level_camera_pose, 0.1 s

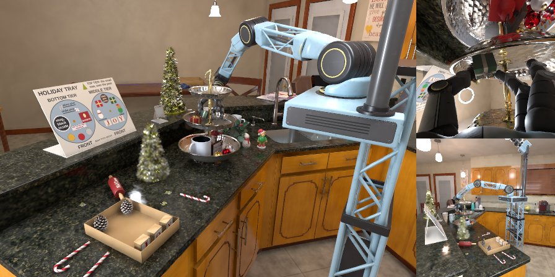R -6 420 1568, -38 64 -67, 84 -7 -54, 40, tips 0 -33 176, 30 95 177, 0 30 178, -30 95 177. Base. Camera 681, 1 35 94, 100 -1 0
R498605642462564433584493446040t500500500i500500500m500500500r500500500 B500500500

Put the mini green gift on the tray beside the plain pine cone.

R498606642462564433584493446025t500508498m500489498
